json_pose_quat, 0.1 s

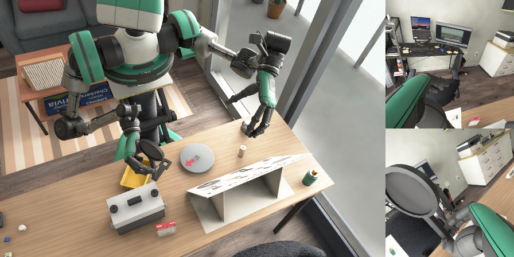R 527 -123 256, 76 48 -43, 54 -84 0, 7, tips 15 34 124, 24 55 126, 6 56 125, -10 43 56, -22 42 50. L 609 122 510, -2 -69 -72, -100 3 0, 96, tips 15 12 123, 21 -106 124, 4 -106 125, -13 -107 122, -28 -104 102. Base. Camera 989 -225 1109, -53 28 -80, 42 91 4
{"right": {"position": [0.527, -0.123, 0.256], "rotation": [0.148, -0.812, -0.238, -0.511], "gripper": 0.007, "thumb": [0.015, 0.034, 0.124], "index": [0.024, 0.055, 0.126], "middle": [0.006, 0.056, 0.125], "ring": [-0.010, 0.043, 0.056], "little": [-0.022, 0.042, 0.050]}, "left": {"position": [0.609, 0.122, 0.510], "rotation": [0.268, 0.647, -0.666, 0.257], "gripper": 0.096, "thumb": [0.015, 0.012, 0.123], "index": [0.021, -0.106, 0.124], "middle": [0.004, -0.106, 0.125], "ring": [-0.013, -0.107, 0.122], "little": [-0.028, -0.104, 0.102]}, "base": [0.000, 0.000, 0.000]}

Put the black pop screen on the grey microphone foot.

{"right": {"position": [0.508, -0.075, 0.237], "rotation": [0.128, -0.821, -0.206, -0.517], "gripper": 0.000, "thumb": [0.017, 0.053, 0.118], "index": [0.022, 0.045, 0.122], "middle": [0.006, 0.048, 0.121], "ring": [-0.010, 0.043, 0.055], "little": [-0.021, 0.041, 0.051]}}
